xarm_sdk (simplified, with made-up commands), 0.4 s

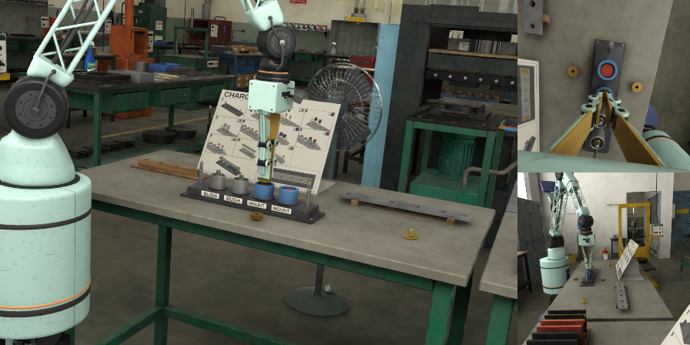R 422 -425 108, 0 0 -100, -100 0 0, 8. Base. Camera -1044 -1097 481, 88 42 -23, 44 -89 8
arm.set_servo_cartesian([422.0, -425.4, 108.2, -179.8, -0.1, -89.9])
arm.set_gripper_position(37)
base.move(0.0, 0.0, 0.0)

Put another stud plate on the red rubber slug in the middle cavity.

arm.set_servo_cartesian([422.1, -425.4, 104.1, -179.8, -0.1, -89.9])
arm.set_gripper_position(0)
base.move(0.0, -0.1, 0.0)
